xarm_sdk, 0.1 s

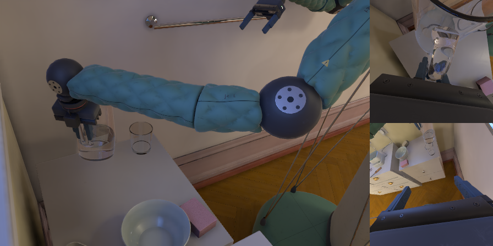R 504 -17 376, 30 69 -66, 83 -52 -18, 110. L 797 613 158, 6 -19 -98, -95 -32 0, 21. Camera 285 1101 684, 31 -76 -57, -90 -43 8
right.set_servo_cartesian([503.7, -16.8, 376.0, -165.0, -47.1, 46.7])
right.set_gripper_position(850)
left.set_servo_cartesian([797.0, 612.9, 157.9, 179.7, -11.8, -71.2])
left.set_gripper_position(162)

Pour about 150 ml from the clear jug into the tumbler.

right.set_servo_cartesian([503.3, -17.2, 376.2, -165.0, -47.2, 46.7])
left.set_servo_cartesian([796.9, 611.9, 164.8, 180.1, -13.2, -71.3])
left.set_gripper_position(2)
